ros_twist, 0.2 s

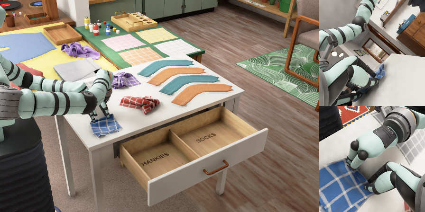R 519 -11 869, 1 -62 -79, -2 79 -62, 0, tips 13 30 105, 14 42 105, 5 38 53. L 450 -10 869, 3 -63 -78, -1 78 -63, 0, tips 11 -31 105, 15 -42 105, 5 -38 53. Base. Camera -6 -1324 1853, 45 71 -55, 85 -52 2

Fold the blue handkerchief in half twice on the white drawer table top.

right_twist: {linear: {x: 0.002, y: 0.006, z: 0.014}, angular: {x: 0.00, y: 0.01, z: -0.04}}
right_gripper: {position: 0.000}
right_thumb: {thumb_x: -0.005, thumb_y: -0.100, thumb_z: 0.025}
right_index: {index_x: -0.020, index_y: 0.130, index_z: 0.035}
right_middle: {middle_x: 0.000, middle_y: -0.010, middle_z: 0.031}
left_twist: {linear: {x: 0.003, y: 0.000, z: 0.009}, angular: {x: 0.04, y: 0.05, z: 0.00}}
left_gripper: {position: 0.000}
left_thumb: {thumb_x: -0.005, thumb_y: 0.110, thumb_z: 0.025}
left_index: {index_x: -0.020, index_y: -0.135, index_z: 0.040}
left_middle: {middle_x: 0.000, middle_y: 0.010, middle_z: 0.036}
cmd_vel: {linear: {x: 0.000, y: 0.000}, angular: {z: 0.00}}
